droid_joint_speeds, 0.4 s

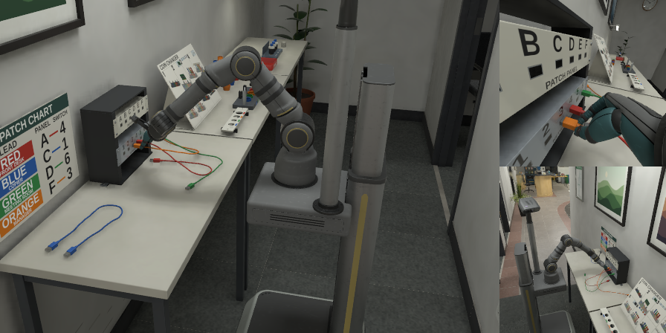R joints -7 31 5 103 103 -48 -8, 588 -27 97, 64 -1 -77, -1 -100 0, 0, tips 9 36 104, 13 51 105, 6 37 54. Torso joints 493. Base. Camera -102 1437 797, 19 -88 -44, -98 -22 2

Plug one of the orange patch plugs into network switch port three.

[0.00, -0.03, 0.01, 0.01, 0.02, -0.01, -0.03, 0.99, 0.000, 0.000, 0.000, 0.000, 0.000, 0.000, 0.000, 0.000, 0.000, 0.000, 0.000, 0.000, 0.000]
